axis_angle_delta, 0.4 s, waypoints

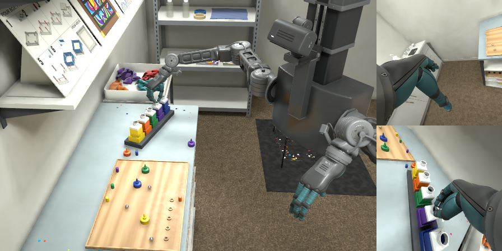R 270 -766 140, 1 0 -100, 99 -13 1, 12, tips 14 32 125, 24 58 125, 6 59 126, -10 43 56. L 451 339 378, 1 0 -100, -100 0 -1, 96, tips 15 12 123, 21 -106 124, 4 -106 125, -13 -107 122. Base. Camera 1149 761 1103, -49 -69 -54, -81 58 0

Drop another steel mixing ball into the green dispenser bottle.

right position: 0.0 0.0 0.0; gripper: 2.1; thumb: 0.1 -0.3 0.0; index: 0.0 0.5 0.1; middle: 0.0 0.6 0.0; ring: 0.0 -0.2 0.6
left position: 0.0 0.0 0.0
base: 0.0 0.0 0.0
